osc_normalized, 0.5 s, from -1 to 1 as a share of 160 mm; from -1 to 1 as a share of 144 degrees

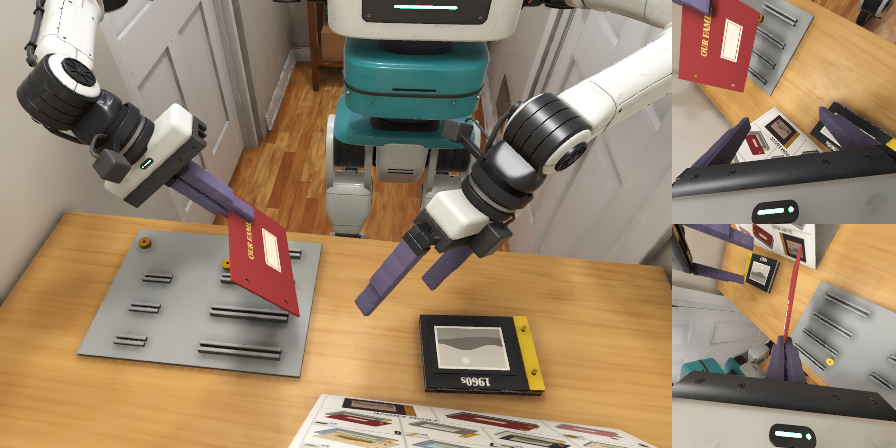R 486 -251 208, -9 59 -80, 28 -76 -59, 2. L 573 -25 176, 16 -46 -87, -60 66 -46, 128. Base. Camera 902 -75 686, -65 -7 -76, -8 100 -2

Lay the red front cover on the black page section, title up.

[0.037, 0.074, 0.092, 0.043, 0.039, -0.098, 1.00, -0.021, -0.641, 0.322, -0.070, -0.076, -0.180, -1.00, 0.000, 0.000, 0.000]
